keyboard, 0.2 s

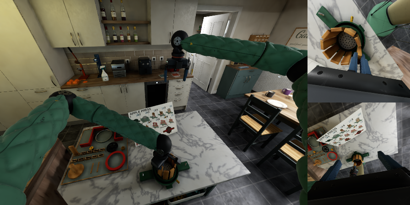R 131 251 622, 0 100 0, 99 0 10, 110. L 38 643 295, 0 100 0, -66 0 -75, 9. Base. Camera 822, 0 56 83, 100 0 0

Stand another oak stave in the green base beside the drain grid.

R> a1 L> f2 x9
